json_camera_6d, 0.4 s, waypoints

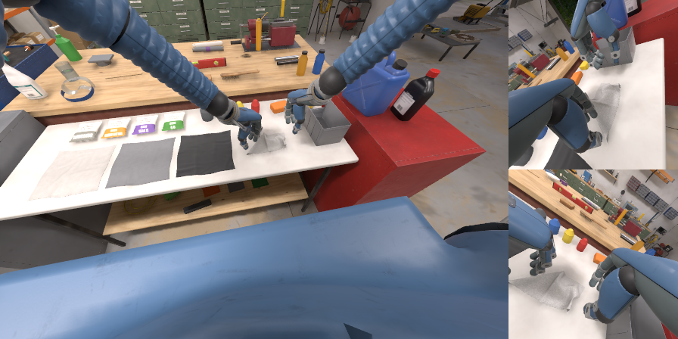R 187 -218 819, 0 58 82, -19 -80 57, 49, tips 26 38 198, 37 112 200, 7 112 199, -22 113 194. L -22 -139 835, 0 58 82, -56 67 -48, 41, tips 26 -42 198, 37 -109 199, 7 -110 199, -22 -110 193. Camera 1472, 0 -58 -81
{"right": {"position": [0.187, -0.218, 0.819], "rotation": [-0.981, 0.159, -0.109, -0.192, -0.801, 0.567], "gripper": 0.049, "thumb": [0.026, 0.038, 0.198], "index": [0.037, 0.112, 0.200], "middle": [0.007, 0.112, 0.199], "ring": [-0.022, 0.113, 0.194]}, "left": {"position": [-0.022, -0.139, 0.835], "rotation": [0.827, 0.459, -0.323, -0.562, 0.675, -0.479], "gripper": 0.041, "thumb": [0.026, -0.042, 0.198], "index": [0.037, -0.109, 0.199], "middle": [0.007, -0.110, 0.199], "ring": [-0.022, -0.110, 0.193]}}

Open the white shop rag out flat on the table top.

{"right": {"position": [0.187, -0.218, 0.819], "rotation": [-0.981, 0.159, -0.109, -0.192, -0.800, 0.568], "gripper": 0.049, "thumb": [0.026, 0.038, 0.198], "index": [0.037, 0.112, 0.200], "middle": [0.007, 0.113, 0.200], "ring": [-0.022, 0.114, 0.194]}, "left": {"position": [-0.009, -0.121, 0.856], "rotation": [0.682, 0.594, -0.426, -0.731, 0.561, -0.388], "gripper": 0.035, "thumb": [0.027, -0.049, 0.196], "index": [0.037, -0.106, 0.199], "middle": [0.007, -0.108, 0.199], "ring": [-0.022, -0.109, 0.193]}}
